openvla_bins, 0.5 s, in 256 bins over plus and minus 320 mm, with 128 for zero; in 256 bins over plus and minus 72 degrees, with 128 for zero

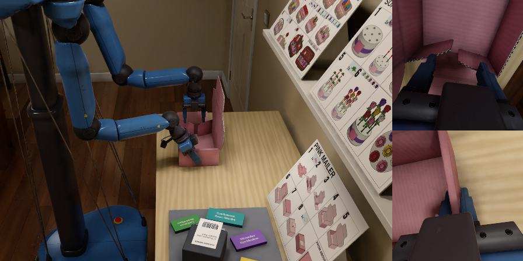R 6 121 1697, 48 72 50, 7 54 -84, 14. L -9 -52 1865, 0 85 53, -100 3 -6, 73. Base. Camera 1049, 1 -84 -54

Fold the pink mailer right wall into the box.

128 132 131 128 128 128 30 128 128 128 128 128 128 203 128 128 128
